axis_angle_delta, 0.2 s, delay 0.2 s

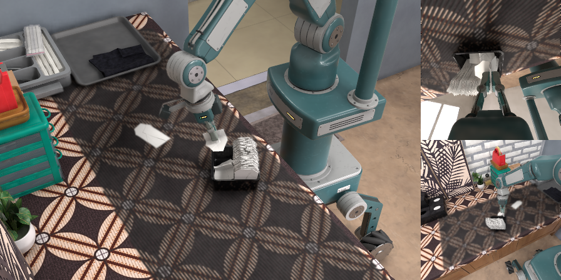R 444 217 112, -27 13 -95, -40 -92 -1, 3. Base. Camera 816 1067 955, -29 -67 -68, -92 40 0

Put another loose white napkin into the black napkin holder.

position: 0.1 3.1 -0.3; rotation: 0.79 0.51 0.35 0.9; gripper: 0.5
base: 0.0 0.0 0.0
